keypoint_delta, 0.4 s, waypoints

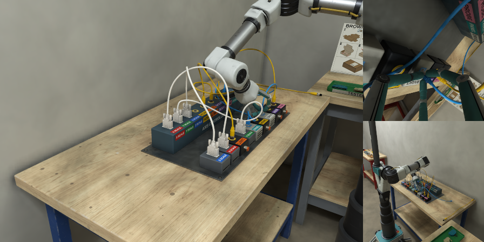R 299 468 1135, 49 66 56, 34 -74 58, 7, tips 0 -6 200, 10 6 202, -11 6 201. Base. Camera 532, 0 41 91, 100 0 0

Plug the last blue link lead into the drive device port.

R510490514481523476479539471t500499500i491499497m510497497 B500500500
